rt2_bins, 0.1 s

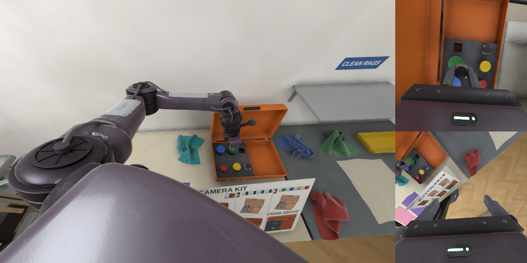R 379 -344 537, 0 0 -100, 0 -100 0, 110. L 509 53 141, 18 -26 -95, -81 -58 1, 29. Base. Head 32 54. Camera 117 37 734, 49 30 -81, 52 -85 0

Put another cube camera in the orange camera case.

0 128 128 128 128 128 128 0 139 118 125 128 128 128 202 128 128 128 128 128
